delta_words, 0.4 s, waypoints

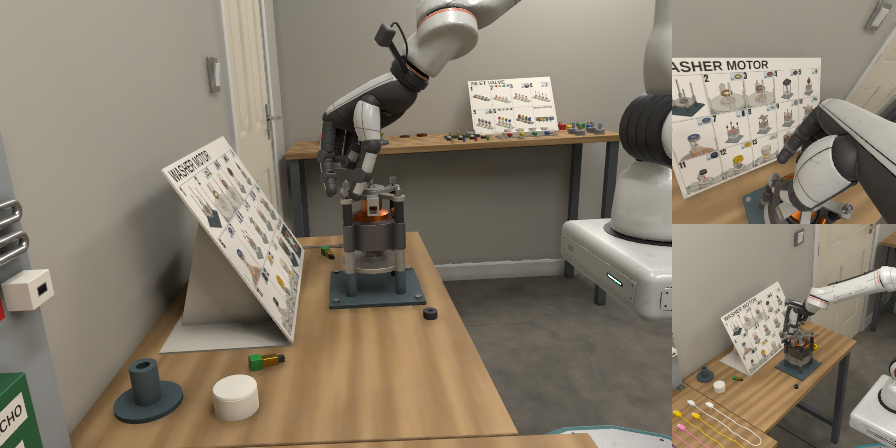R -2 168 846, -24 94 -25, -70 1 71, 12, tips 13 40 177, 22 86 178, 9 62 105, -14 57 94, -30 56 84. Base. Camera 1165, -2 27 96, 100 6 0

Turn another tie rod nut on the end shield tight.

R right 24 down 1 near 20 tipaway 0 close 7t509508499i500500500m500500500r500500500l500500500 B500500500
